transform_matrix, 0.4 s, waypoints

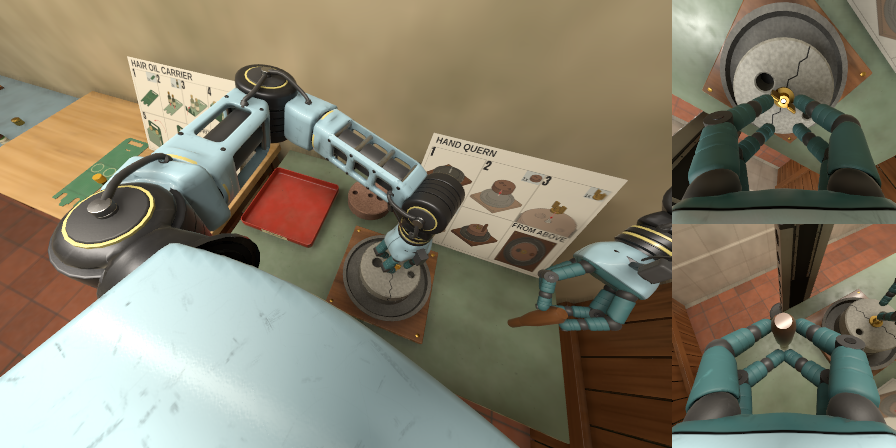R 374 -205 251, -73 19 -66, 25 97 0, 20, tips 19 -18 130, 19 18 130, -19 6 126, -19 -6 126. L 342 44 157, 0 1 -100, 81 -58 0, 20, tips 19 18 131, 19 -18 131, -19 -18 131, -19 18 131. Base. Head 37 60. Camera 108 39 644, 40 31 -86, 60 -80 0
right matrix: -0.639 0.252 -0.727 0.374 0.169 0.968 0.188 -0.205 0.750 -0.003 -0.661 0.251; gripper: 0.020; thumb: 0.019 -0.018 0.130; index: 0.019 0.018 0.130; middle: -0.019 0.006 0.126; ring: -0.019 -0.006 0.126
left matrix: 0.584 0.812 0.000 0.342 0.812 -0.584 0.005 0.044 0.004 -0.003 -1.000 0.157; gripper: 0.020; thumb: 0.019 0.018 0.131; index: 0.019 -0.018 0.131; middle: -0.019 -0.018 0.131; ring: -0.019 0.018 0.131
base: 0.000 0.000 0.000
head: 0.647 1.041

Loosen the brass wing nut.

right matrix: -0.637 0.253 -0.728 0.373 0.170 0.968 0.187 -0.204 0.751 -0.005 -0.660 0.251; gripper: 0.005; thumb: 0.019 -0.006 0.126; index: 0.019 -0.001 0.123; middle: -0.019 0.000 0.124; ring: -0.019 0.000 0.123
left thumb: 0.019 0.017 0.131; index: 0.019 -0.018 0.130; middle: -0.019 -0.018 0.130; ring: -0.019 0.017 0.131
head: 0.644 1.041
